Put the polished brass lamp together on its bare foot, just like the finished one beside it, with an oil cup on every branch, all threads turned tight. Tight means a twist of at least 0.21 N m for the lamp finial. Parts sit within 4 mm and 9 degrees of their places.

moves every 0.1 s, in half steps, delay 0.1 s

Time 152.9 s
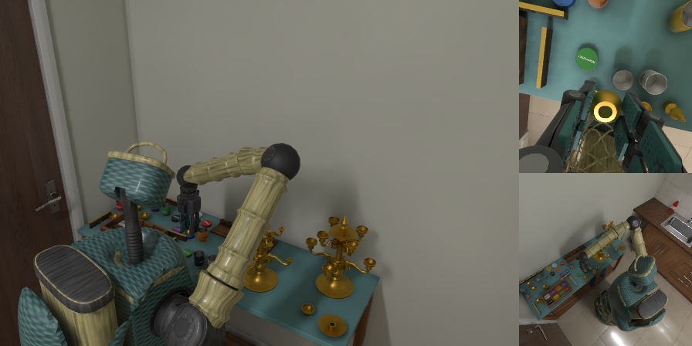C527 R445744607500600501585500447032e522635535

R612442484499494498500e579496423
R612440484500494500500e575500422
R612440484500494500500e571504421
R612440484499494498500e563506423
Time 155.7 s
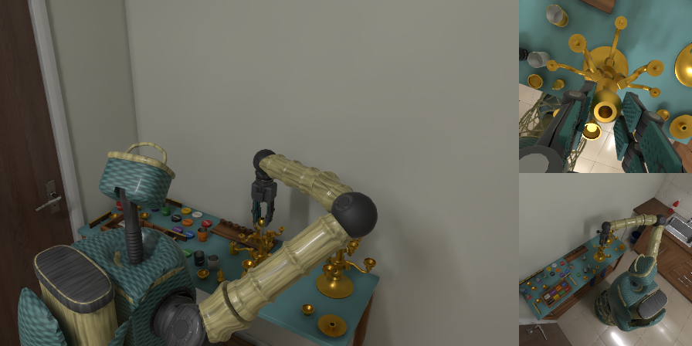C527 R513717584500600500591500459032e566642478

R498538499e511516509
R499546498
R500542500
R500526500
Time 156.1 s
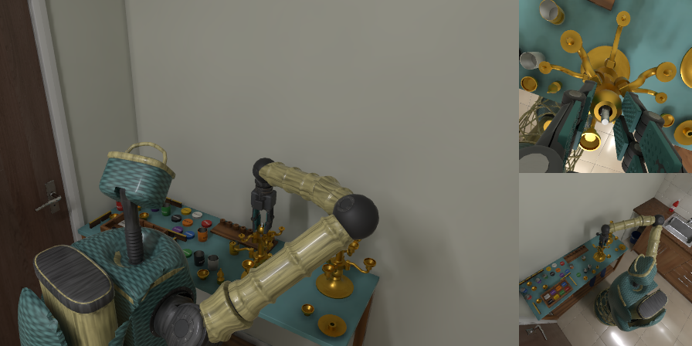C527 R513725584500600500591500459032e567645480

R498512501
hold
hold
R500500500500500500511
hold
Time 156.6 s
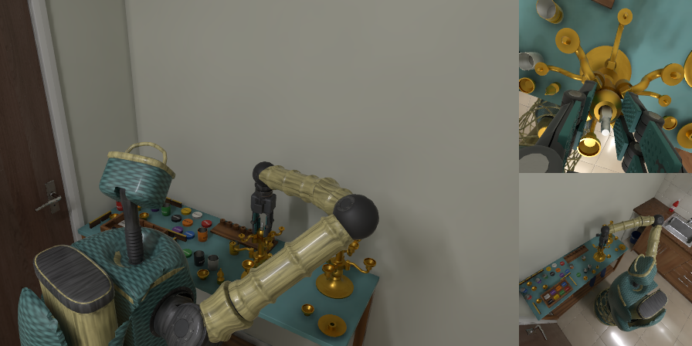C527 R513728584500600500591500459032e568645481

hold
hold
R500498500
R500486500
